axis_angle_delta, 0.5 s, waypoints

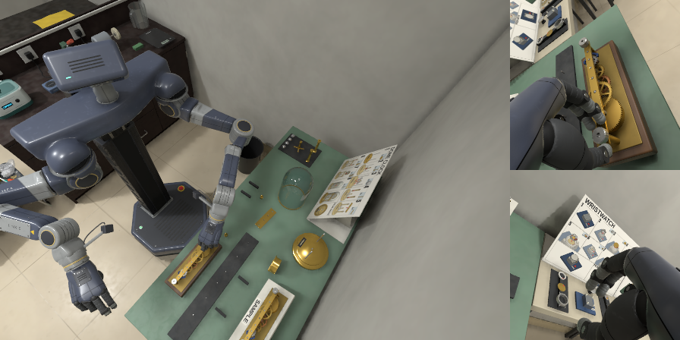R 435 -421 258, 35 -21 -91, 89 -22 39, 34, tips 14 22 124, 24 71 125, 6 71 125, -10 40 66, -21 39 59. L 500 -86 90, 0 0 -100, -18 98 0, 24, tips 15 -27 125, 23 -66 126, 7 -66 125, -10 -41 64, -21 -39 59. Base. Camera 774 -260 1108, -27 46 -85, 80 59 7

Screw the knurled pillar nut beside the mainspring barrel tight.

right position: 0.1 -0.1 -0.1; rotation: 0.20 0.18 -0.96 0.1; gripper: 3.4; thumb: 0.0 0.0 0.0; index: 0.0 0.0 0.0; middle: 0.0 0.0 0.0; ring: 0.0 0.0 0.0; little: 0.0 0.1 -0.1
left position: 0.0 0.0 0.0; rotation: 0.01 0.00 1.00 44.9; gripper: 2.3; thumb: 0.0 0.0 0.0; index: 0.0 0.0 0.0; middle: 0.0 0.0 0.0; ring: 0.0 0.1 0.2; little: 0.0 0.0 0.0
base: 0.0 0.0 0.0
